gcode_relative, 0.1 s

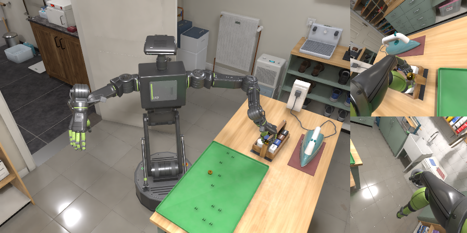R 520 -396 350, 0 0 -100, 99 -16 0, 96, tips 15 -12 123, 21 106 124, 4 106 125, -13 107 122, -28 104 102. L 429 560 130, 0 -2 -100, -11 -99 2, 19, tips 16 -29 124, 24 -64 125, 6 -62 125, -10 -41 64, -21 -39 58. Base. Camera 1485 -104 1256, -76 10 -64, 12 99 0

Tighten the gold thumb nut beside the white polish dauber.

T2 G91 G1 X-0.5 Y-0.6 Z0.9 A0.3 B-0.2 C-11.5 S3.0
T2 M100 (thumb) -0.8 -1.5 0.0
T2 M100 (index) 0.5 1.8 -0.7
T2 M100 (ring) 0.0 0.0 -1.3
